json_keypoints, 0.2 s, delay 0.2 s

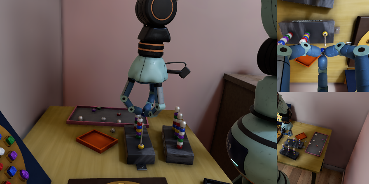R 355 122 948, 0 -1 -100, 33 94 -1, 10, tips 0 -13 132, 11 6 132, -11 6 132. Base. Camera 344 601 1150, 6 -95 -29, -99 -9 9
{"arm": {"points": [354.3, 123.8, 1067.6, 349.7, 108.1, 947.8, 359.6, 136.1, 947.4], "thumb": [0.0, -13.2, 132.0], "index": [10.9, 6.1, 131.9], "middle": [-11.2, 6.2, 132.3]}, "base": [0.0, 0.0, 0.000]}

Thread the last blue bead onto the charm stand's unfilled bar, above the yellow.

{"arm": {"points": [353.1, 126.9, 1063.5, 348.6, 113.7, 943.6, 357.4, 139.2, 943.4], "thumb": [0.0, -11.9, 132.3], "index": [9.4, 5.6, 130.9], "middle": [-9.4, 5.4, 131.4]}, "base": [-0.2, 0.2, 0.000]}
